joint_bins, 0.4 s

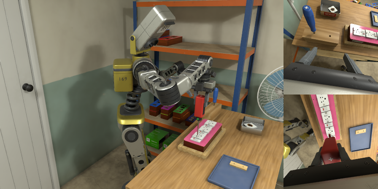R joints 99 81 -80 127 -77 105 -3, 314 -320 259, -1 0 -100, 77 -63 -1, 42. L joints 36 37 -43 134 -135 87 24, 398 71 164, 45 -42 -79, -68 -74 0, 86. Torso joints 474. Base. Camera -46 -1368 715, 6 93 -36, 100 -7 -1

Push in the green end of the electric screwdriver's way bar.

125 129 126 130 125 124 127 74 128 128 128 128 128 128 128 199 128 128 128 128
